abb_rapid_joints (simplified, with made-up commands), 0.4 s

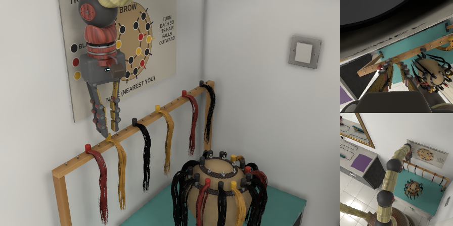R joints -23 44 25 61 0 50 33, 707 280 1098, 0 0 -100, -19 -98 0, 20. Torso joints 477. Base. Camera 15 746 1543, 64 -62 -45, -70 -72 0
MoveAbsJ [-22.5,43.9,24.8,60.9,-0.2,50.0,33.4], v10, fine, tool0;
g_MoveTo 20.0;
Set_torso [477.2];
Set_base [0.0,0.0,0.0];

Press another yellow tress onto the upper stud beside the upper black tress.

MoveAbsJ [-22.5,44.8,25.0,60.5,-0.2,49.2,33.4], v40, fine, tool0;
